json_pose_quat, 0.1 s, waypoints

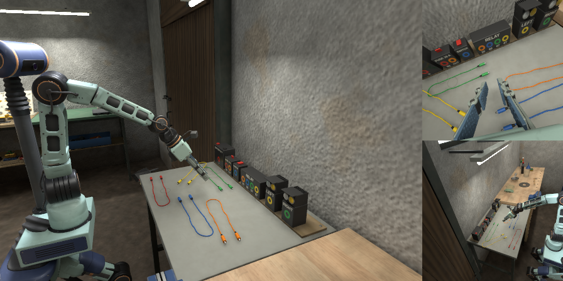R 552 -55 106, 59 -7 -81, -11 -99 0, 28. Base. Camera 250 -970 559, 33 89 -30, 93 -36 -3
{"arm": {"position": [0.552, -0.055, 0.106], "rotation": [0.017, 0.949, -0.054, 0.309], "gripper": 0.028}, "base": [0.000, 0.000, 0.000]}

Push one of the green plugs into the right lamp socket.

{"arm": {"position": [0.576, -0.041, 0.102], "rotation": [0.064, 0.929, -0.194, 0.308]}, "base": [0.000, 0.000, 0.001]}
